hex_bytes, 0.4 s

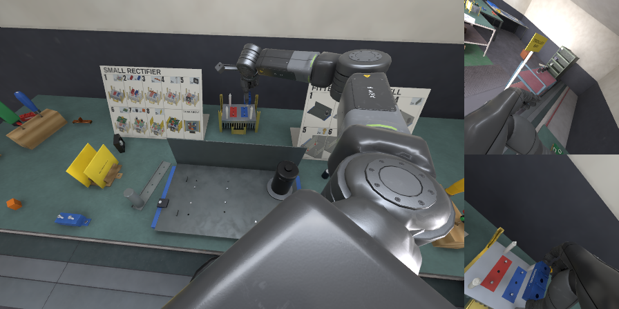R 63 465 687, 9 100 -1, 4 1 100, 43, tips 15 7 124, 16 86 126, 6 45 62, -10 43 56, -22 42 51. L -600 47 17, -65 30 70, 71 -10 70, 96, tips 15 12 123, 21 -106 124, 4 -106 125, -13 -107 122, -28 -104 102. Base. Head -39 53. Camera 628, 0 79 61, 100 0 0

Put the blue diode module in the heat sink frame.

89582DA708027FD7D1B4C800800800800800800800800800800800800800800800800800800800800800000800800800800800800800800800800800800800800800800800800800800
